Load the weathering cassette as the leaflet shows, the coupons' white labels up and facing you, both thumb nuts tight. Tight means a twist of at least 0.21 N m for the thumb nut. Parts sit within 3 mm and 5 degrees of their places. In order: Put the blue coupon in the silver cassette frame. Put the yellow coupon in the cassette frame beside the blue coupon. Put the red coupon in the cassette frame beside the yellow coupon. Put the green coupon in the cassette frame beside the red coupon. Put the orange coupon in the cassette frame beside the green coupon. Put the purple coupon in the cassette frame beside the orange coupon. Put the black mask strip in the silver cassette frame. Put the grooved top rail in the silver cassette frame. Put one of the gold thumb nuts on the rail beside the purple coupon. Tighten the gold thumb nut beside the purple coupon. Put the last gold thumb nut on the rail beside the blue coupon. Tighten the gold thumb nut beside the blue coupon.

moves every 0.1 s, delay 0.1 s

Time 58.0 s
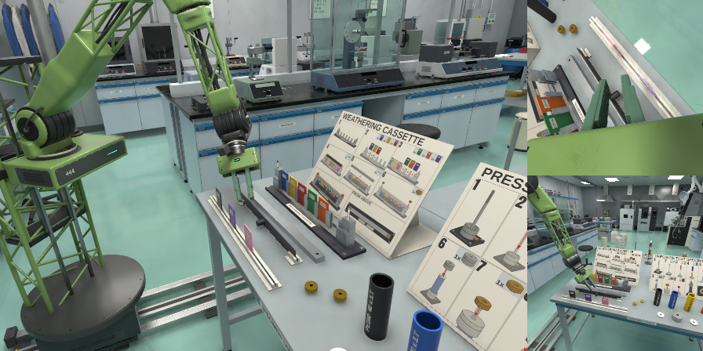C523 R485601450518573434402519494021e435447503

R482502503499477512500
R488502503499484508500
R494501501499492504500
R497501500
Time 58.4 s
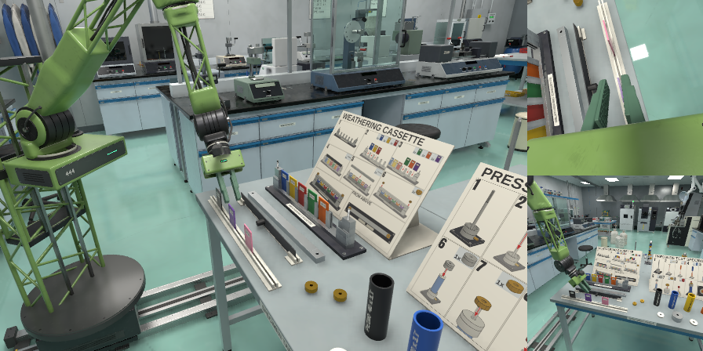C523 R478602451527575440408501461021e431444499

hold
hold
hold
R501504500
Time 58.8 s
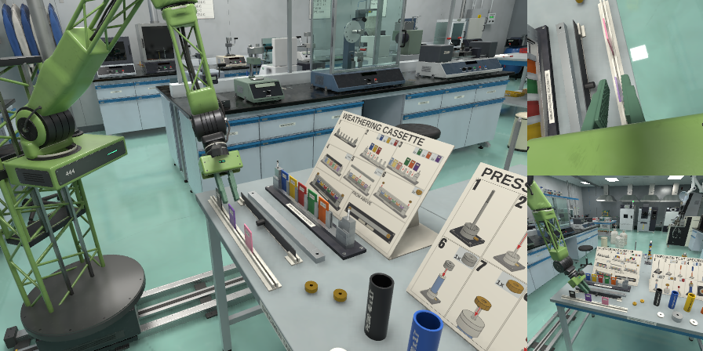C523 R477603451527575440409500459021e431444499

R501509500
R500516500501500501500
R500520500
R500516499
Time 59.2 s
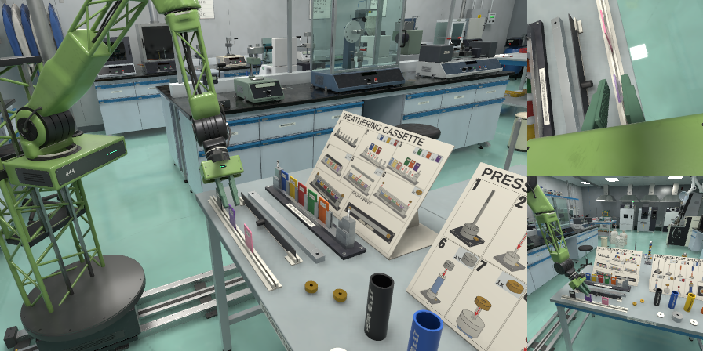C523 R477608451526576440409500459021e433447498

R500509500
hold
hold
hold
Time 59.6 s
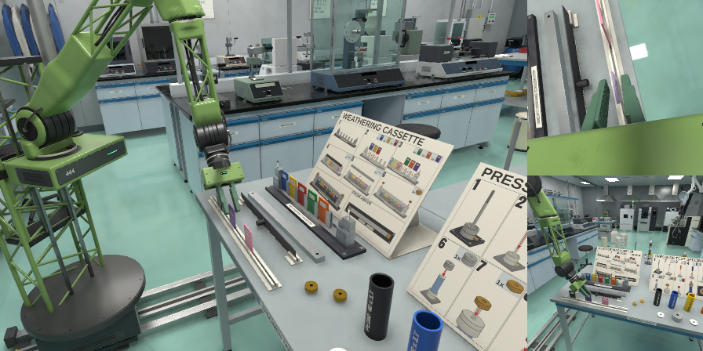C523 R477611451526576440409500459021e436451497

R500500500500499500479
hold
hold
hold
